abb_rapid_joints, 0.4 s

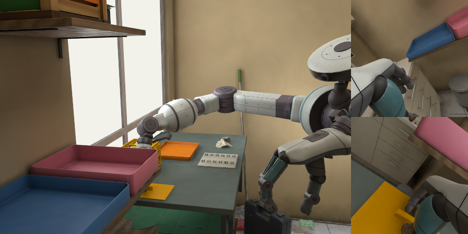R joints -50 135 73 78 126 -53 -53, 859 -214 29, -1 0 -100, 32 95 0, 28, tips 21 34 153, 30 82 155, 6 82 155. L joints 140 104 -79 135 75 -73 40, 536 489 272, 21 3 -98, -97 -13 -21, 59, tips 21 -18 154, 34 -97 155, 9 -98 155. Torso joints 308. Base. Camera 788 1089 574, -5 -98 -19, -100 5 -2
T_ROB_R: MoveAbsJ [-49.8,135.0,73.3,77.6,126.0,-52.5,-52.9], vmax, fine, tool0;
T_ROB_R: g_MoveTo 27.5;
T_ROB_R: Set_thumb [21.2,33.9,153.1];
T_ROB_R: Set_index [30.0,81.8,154.7];
T_ROB_R: Set_middle [5.7,81.9,154.8];
T_ROB_L: MoveAbsJ [139.9,103.8,-78.6,134.6,74.8,-72.7,39.9], vmax, fine, tool0;
T_ROB_L: g_MoveTo 59.4;
T_ROB_L: Set_thumb [20.8,-17.9,153.5];
T_ROB_L: Set_index [33.9,-97.4,154.5];
T_ROB_L: Set_middle [9.1,-98.1,154.6];
Set_torso [307.7];
Set_base [0.0,0.0,0.0];

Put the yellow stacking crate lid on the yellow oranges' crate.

T_ROB_R: g_MoveTo 12.0;
T_ROB_R: Set_thumb [21.1,40.8,153.1];
T_ROB_R: Set_index [30.0,72.4,154.8];
T_ROB_R: Set_middle [5.7,72.0,154.8];
T_ROB_L: g_MoveTo 59.8;
T_ROB_L: Set_thumb [20.8,-18.0,153.6];
T_ROB_L: Set_index [33.9,-98.4,154.5];
